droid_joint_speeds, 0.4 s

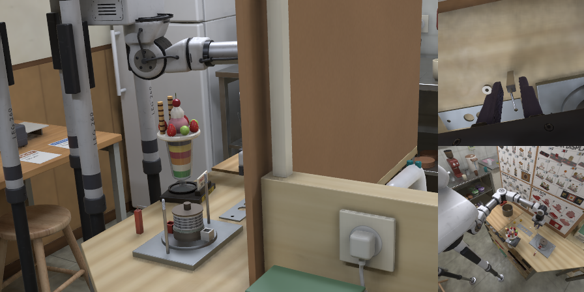R joints -11 92 95 99 88 85 100, 651 -320 53, 0 0 -100, -12 -99 0, 25. Torso joints 664. Base. Camera 1065 -1463 551, -39 87 -29, 92 39 -6

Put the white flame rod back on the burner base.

[0.00, -0.02, 0.02, 0.00, 0.02, -0.02, 0.00, 1.00, 0.000, 0.000, 0.000, 0.000]
